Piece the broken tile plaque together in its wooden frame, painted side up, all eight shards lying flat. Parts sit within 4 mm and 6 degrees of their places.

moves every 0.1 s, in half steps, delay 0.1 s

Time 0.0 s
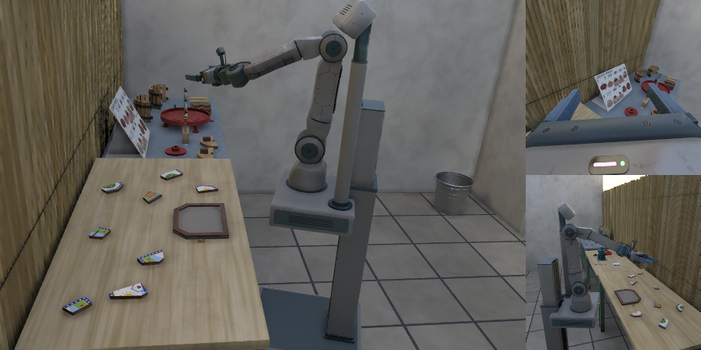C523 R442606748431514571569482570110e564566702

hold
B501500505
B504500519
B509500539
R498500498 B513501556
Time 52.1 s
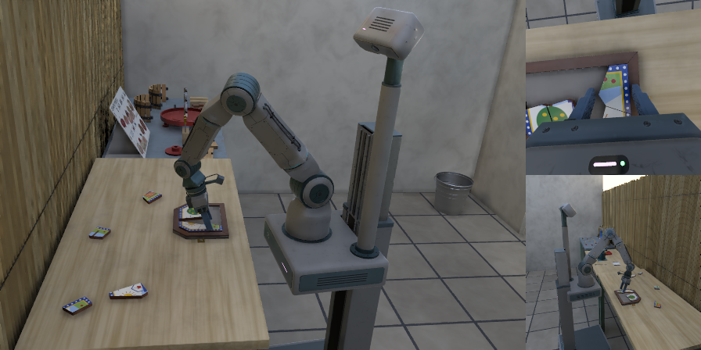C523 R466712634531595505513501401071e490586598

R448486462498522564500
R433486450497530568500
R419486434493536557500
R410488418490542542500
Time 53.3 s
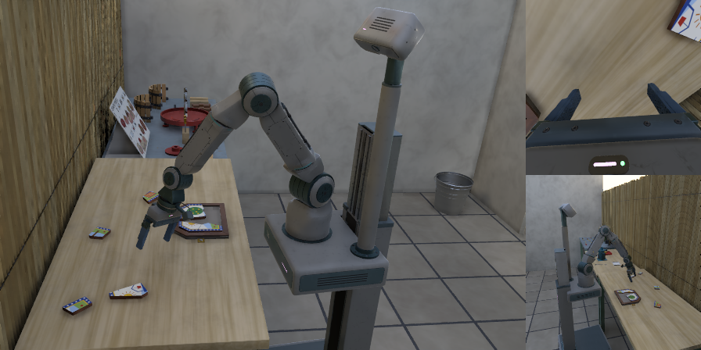C523 R425706584468594493445475420110e501583582

R467502377488534480500
R475504382496532469500
R484506395503528463500
R490508414509524464500
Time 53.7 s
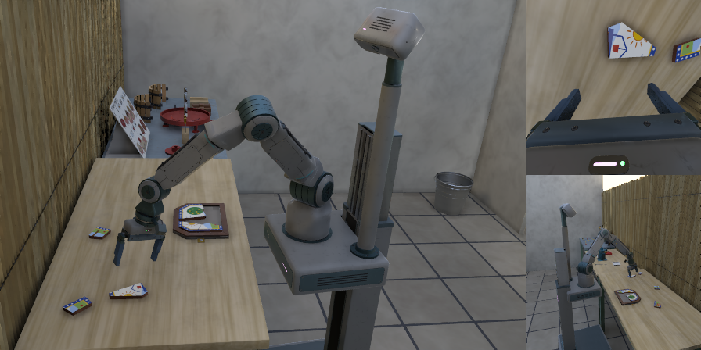C523 R418706559479597492425478438110e500595561

R494510441510516471500
R498510465507510481500
R499506484
R500502496501502498500
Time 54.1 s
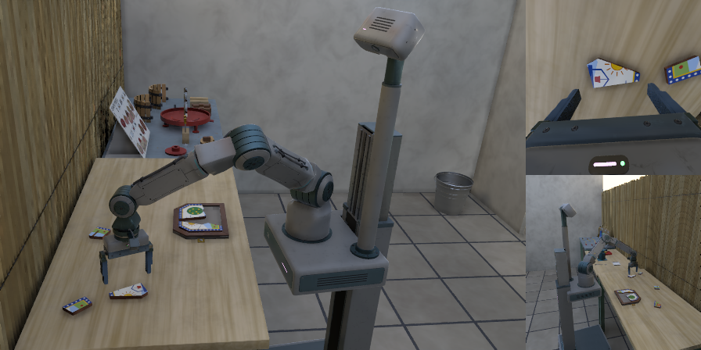C523 R417708545499600500415499448110e496609551

hold
hold
hold
hold
R497514501
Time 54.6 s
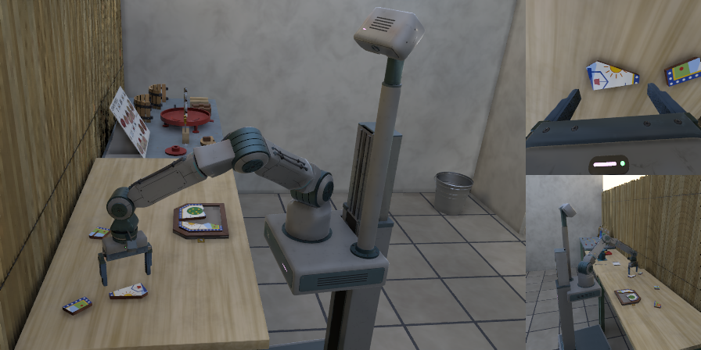C523 R417708544499600500414500448110e495610550

R496530500
R496538500
R496536500
R497530501
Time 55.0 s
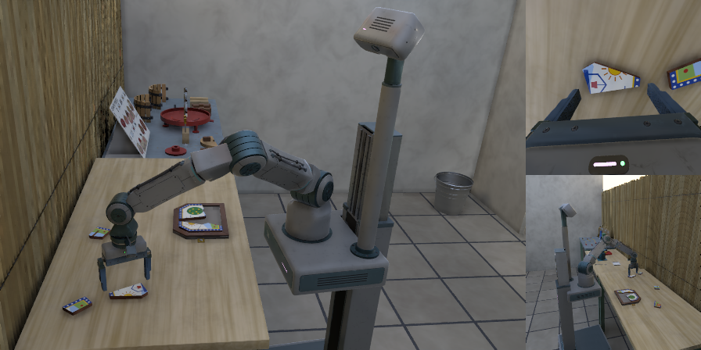C523 R416713544500600500414500448110e493613550

R500522500
R500512500
R500502500498500499472
hold
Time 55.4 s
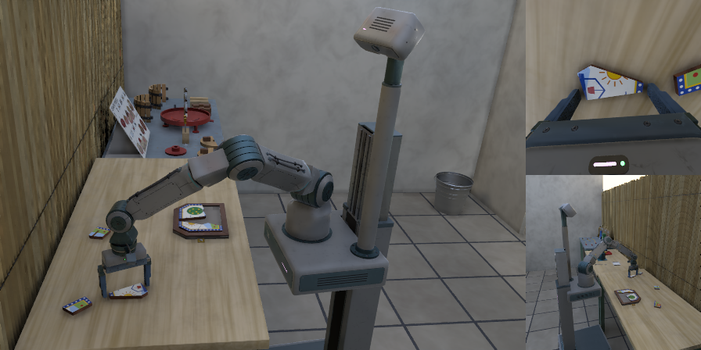C523 R416718544500600500414500448110e492615549

hold
R500500500
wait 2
R501484503499500502500
R501466512496500507500e521472504
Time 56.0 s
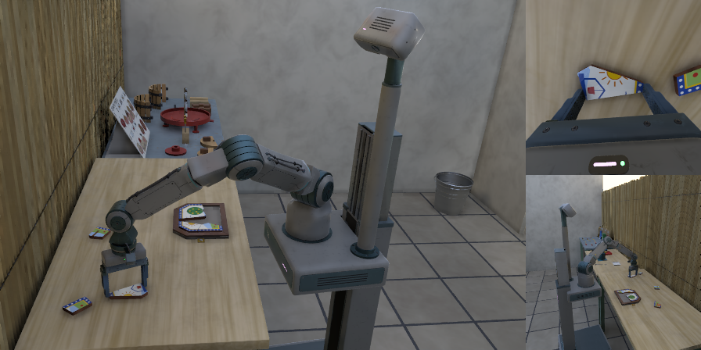C523 R416718544500600500414500448095e492615550

R507456539491502522500
R513456570483506536500
R523460604483508541500
R528468625489510535500
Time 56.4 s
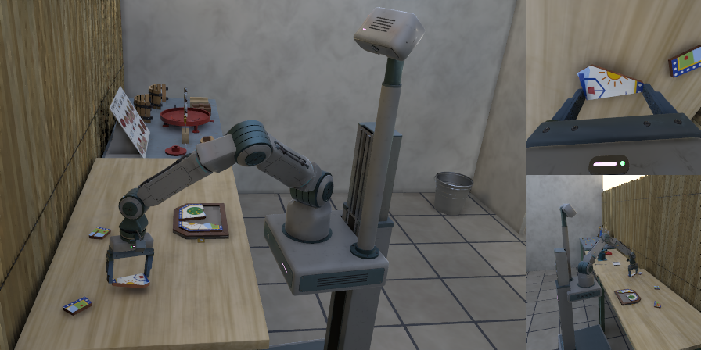C523 R417711552485599493415483450095e498603555

R530478630498512521500
R532482631503512508500
R535486633504512500500
R539488635506512496500
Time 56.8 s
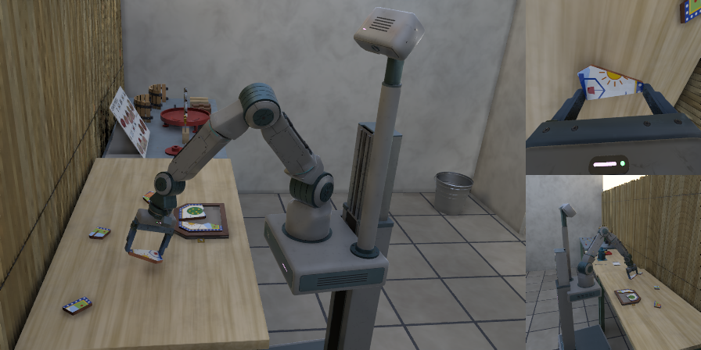C523 R423705578467594491416466458095e502586574

R541492634507514495500e505480543
R545496631507514495500e501484541
R548500630507512495500
R549500631507512495500
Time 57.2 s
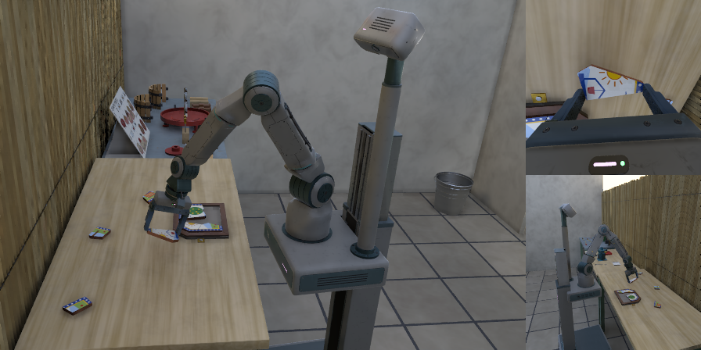C523 R432703606469595498411470465095e503581586

R550506629505512487500
R551512623502512479500
R546520611497512467500
R542524594493510461500
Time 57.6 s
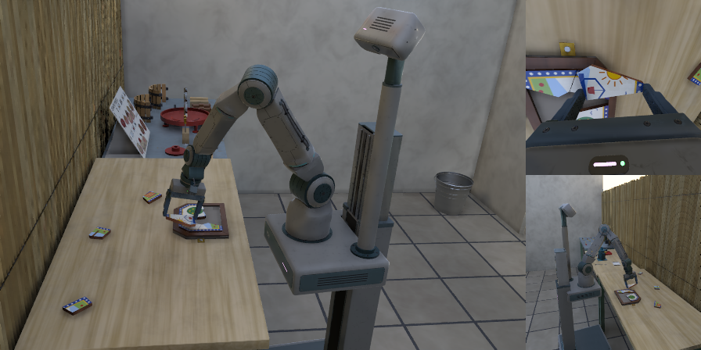C523 R442704633478597503406479472095e499580595

R527526561493506470500
R515526532494502481500
R507516513
R503506504499500497500
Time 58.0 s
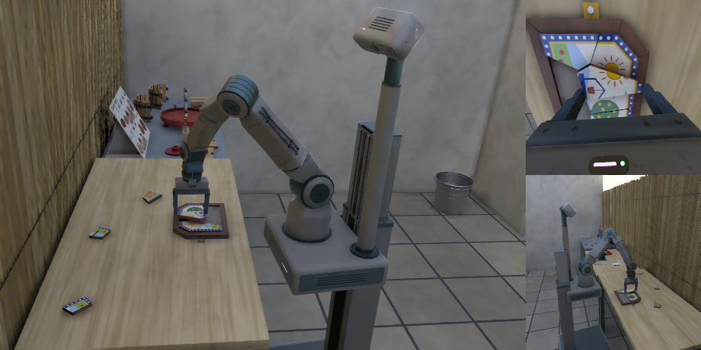C523 R448710647499600499403499477095e486589598

hold
hold
hold
R503502499500502500500
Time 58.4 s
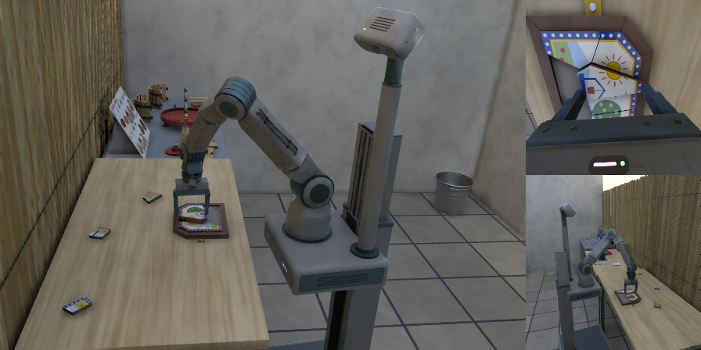C523 R449711647500600499403500477095e485590598

R505504498
R503506499
R500506500
R500508500
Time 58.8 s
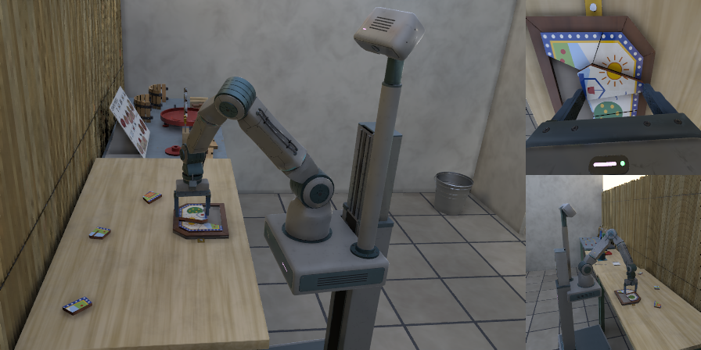C523 R449712647500600499403500478095e485590598

R500508500e492508494
R500508500e494508495
R500506500e496504498
R500506500
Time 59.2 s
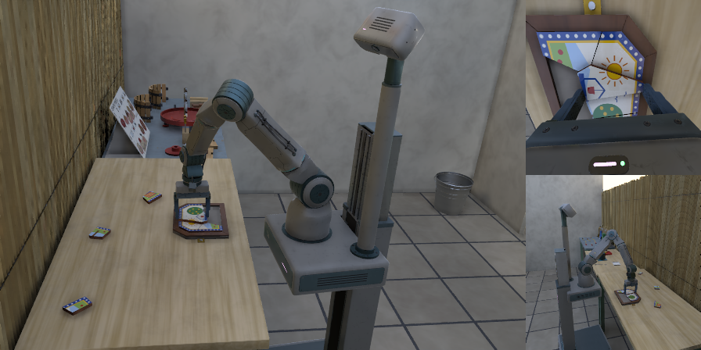C523 R449714647500600499403500478095e483591598

R500506500
R500508500
R500508500
hold
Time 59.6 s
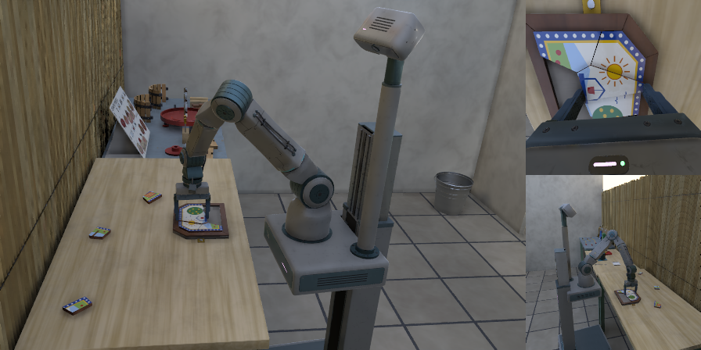C523 R449715647500600499403500478095e483592598

R500502500
hold
R500502500500500500510
R500500500500500500507
hold
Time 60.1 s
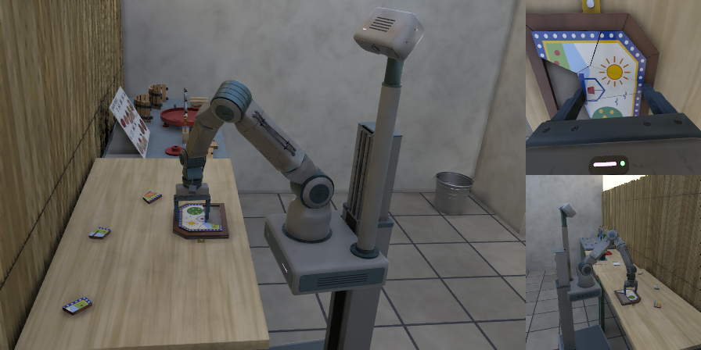C523 R449716647500600499403500478100e482592598

hold
hold
hold
R499486497501500503500
R494472490502502505460
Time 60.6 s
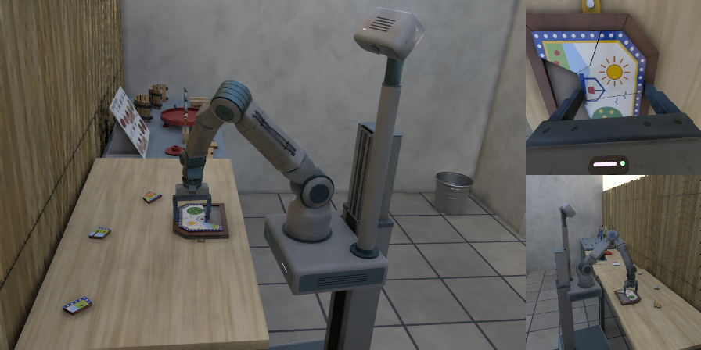C523 R449716647500600499403500478102e482592598

R474470462503510520460
R452478431505518534464
R435482404502524539500
R428484391498526535500
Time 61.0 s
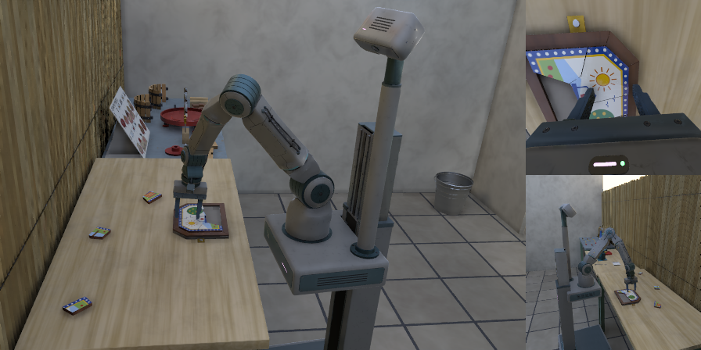C523 R444710640487599501402487484055e490586595

R426488386493526523500
R429490385488524514500
R430492383484522510500
R433494385483522507500e499528432
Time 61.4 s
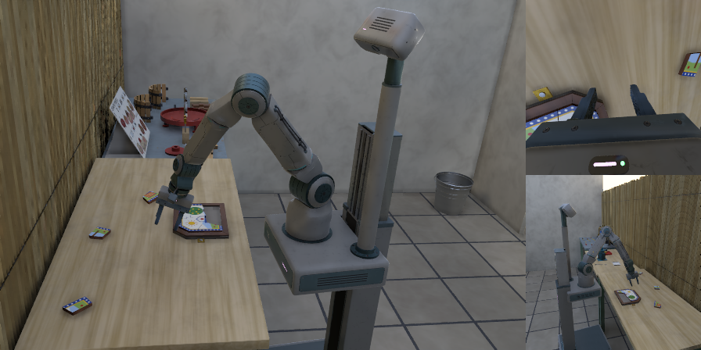C523 R429708616469595502405469503054e496585586

R434494383482522504500
R435494377481522502500
R439496379482522500500
R441496382483522498500
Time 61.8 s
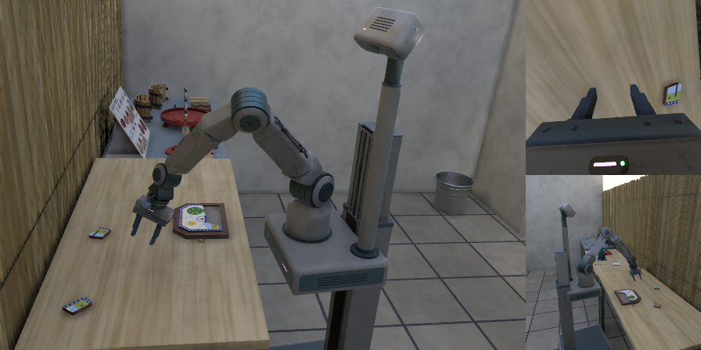C523 R415706591466594495408468523054e495592572

R444496381485522499500
R447498380485522499500
R450500380483522498500e495556444
R449500377482522495500
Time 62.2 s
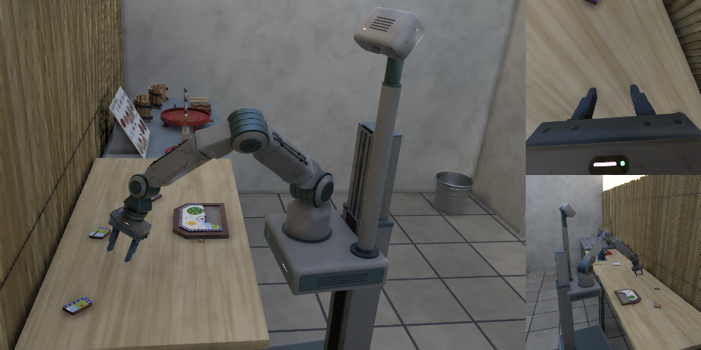C523 R403706566466594490413473540054e495602559

R452500374480520490500
R455502378480520487500
R460504390479518485500
R466506404479514485500
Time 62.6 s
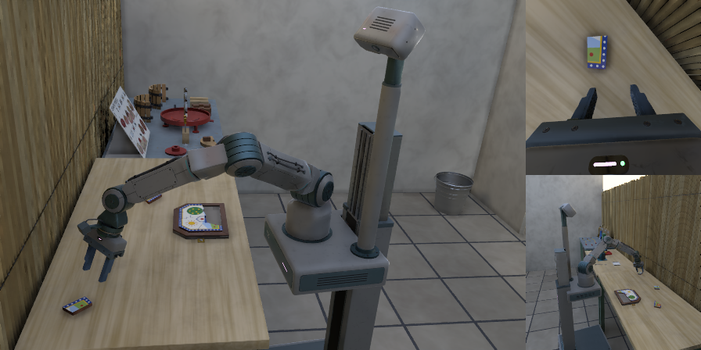C523 R393706540471594482419485556054e491615550

R476508434483510489500
R486508461488506494500
R493504483
R497500496498502499500
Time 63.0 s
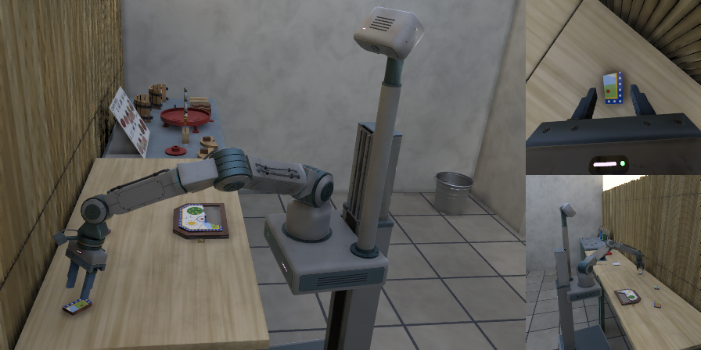C523 R388708524477594474423499563054e484624550

hold
hold
hold
hold
R499500502
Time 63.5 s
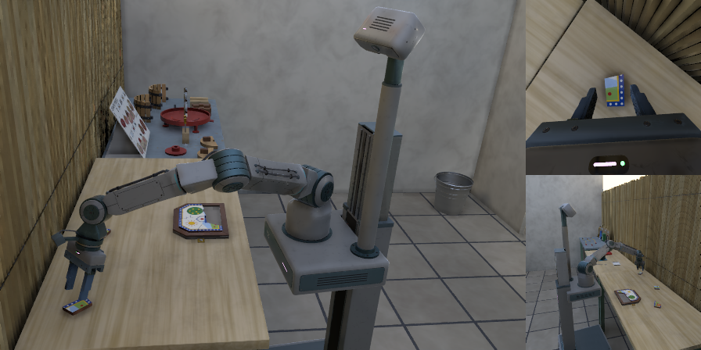C523 R388708524477594473423500564054e484625551

hold
R499500502
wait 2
R500514500
R500530500500498500500
R500538500
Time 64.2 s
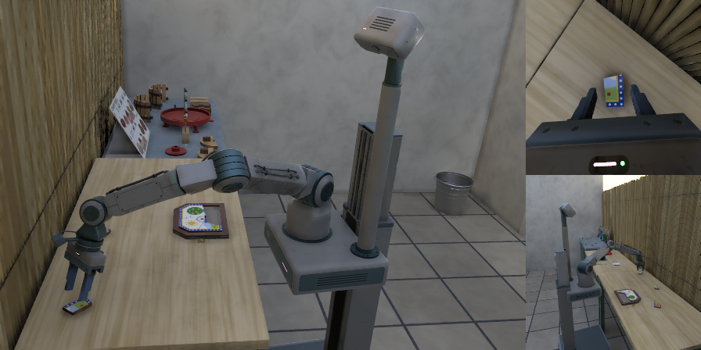C523 R388710524477594473423500564054e484625551

R498534499e495524493
R500526500
R500520500
R500510500
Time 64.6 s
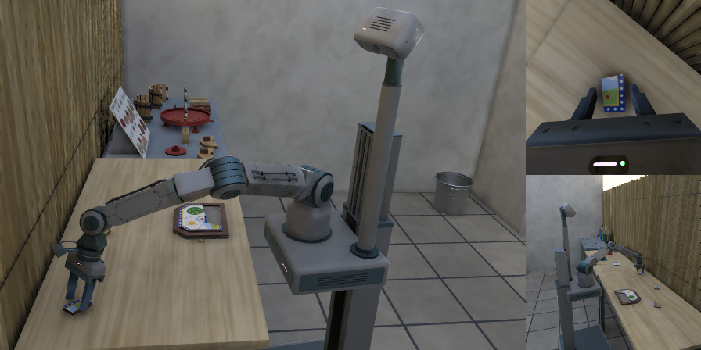C523 R388717524478594473423500563054e482630550

R499504502500500500469
R500500500
hold
hold
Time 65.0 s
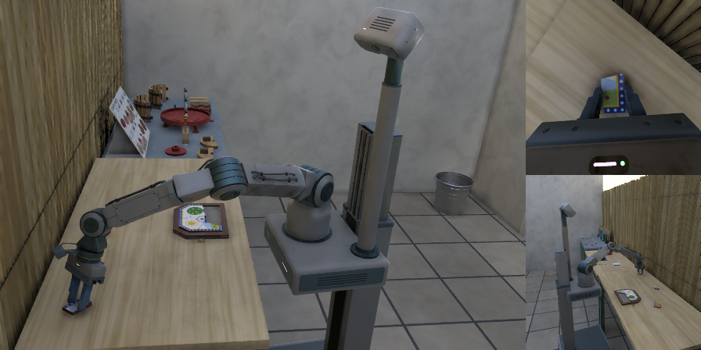C523 R388718524478594473423500563036e482630550

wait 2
R502484505
R504468513501502503500
R514460548505508507500
R524464584509512509500
R533470611511516510500
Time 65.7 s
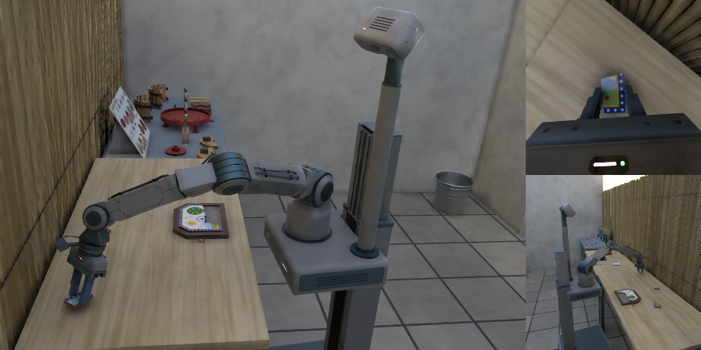C523 R389713528475593475424497565036e485625550

R537476625512518508500e537436510
R543482630509518505500e530444516
R546484634508518502500
R549488633506518501500
